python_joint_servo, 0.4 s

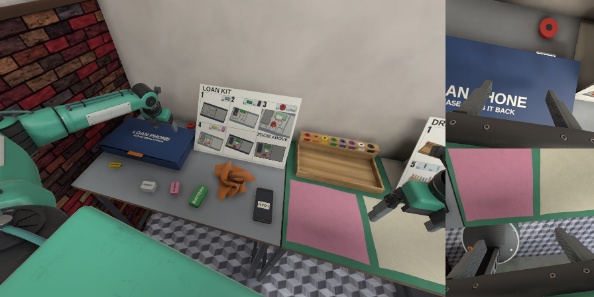R joints 88 63 -85 127 -89 93 -129, 452 -274 233, 1 0 -100, 22 -98 0, 110. L joints 59 71 -68 90 72 -66 28, 624 534 106, 31 4 -95, 13 -99 0, 86. Torso joints 667. Base. Head 24 46. Camera 128 33 658, 63 28 -73, 40 -92 0
right.servo_j([1.537, 1.106, -1.484, 2.225, -1.559, 1.616, -2.243])
right.gripper.move(0.110)
left.servo_j([1.032, 1.238, -1.191, 1.579, 1.249, -1.147, 0.496])
left.gripper.move(0.086)
torso.move(0.667)
base.move(0.000, 0.000, 0.000)
head.move(0.413, 0.810)

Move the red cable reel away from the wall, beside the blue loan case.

right.servo_j([1.538, 1.107, -1.483, 2.227, -1.557, 1.617, -2.242])
left.servo_j([1.150, 0.938, -1.212, 1.179, 1.259, -1.272, 0.353])
